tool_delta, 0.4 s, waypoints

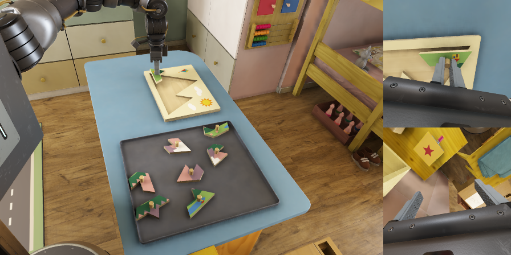R -97 349 -202, 0 100 0, 9 0 100, 110. L -106 669 1027, 0 100 0, -7 0 100, 12. Base. Camera 731, 5 70 72, 100 -6 0

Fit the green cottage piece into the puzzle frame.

R501500501500500500500 L501500516500500500488 B500500500
